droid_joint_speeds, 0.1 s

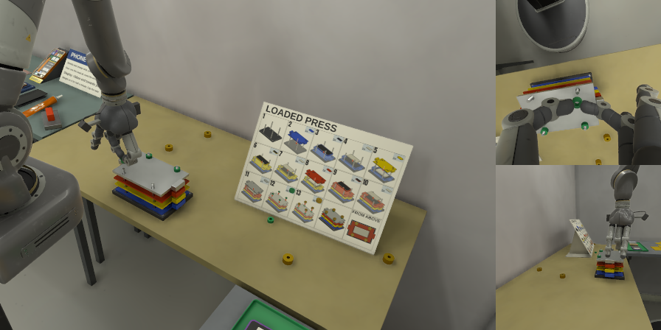R joints -1 29 13 130 -25 27 -47, 452 88 135, 0 -1 -100, 35 94 -1, 9, tips 0 -19 159, 30 108 170, 0 13 161, -30 95 176. Torso joints 856. Base. Camera -243 -576 794, 75 31 -58, 43 -90 7

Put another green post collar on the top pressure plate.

[-0.02, 0.01, -0.02, 0.03, 0.00, -0.05, 0.04, 1.00, 0.000, 0.000, 0.000, 0.000, 0.000, 0.000, 0.000, 0.000, 0.000, 0.000, 0.000, 0.000, 0.000, 0.000, 0.000, 0.00]
